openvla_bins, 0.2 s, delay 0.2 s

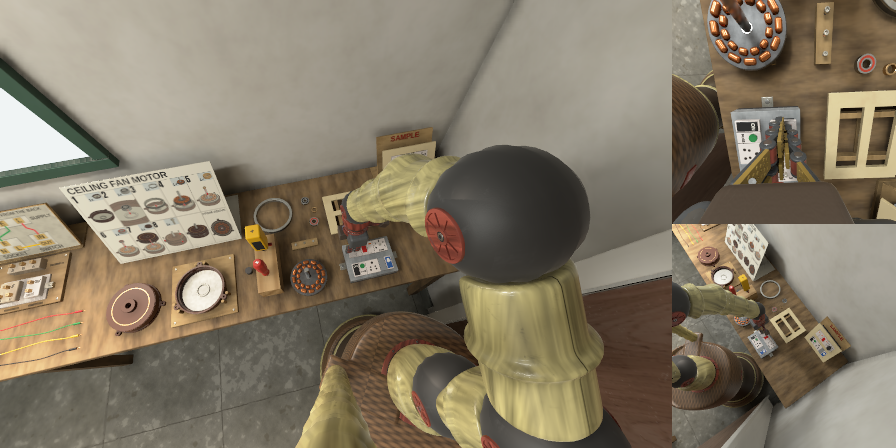R 53 78 874, 0 43 91, -23 -88 41, 0. Camera 908, 0 -42 -91

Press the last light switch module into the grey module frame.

128 132 135 128 128 128 0
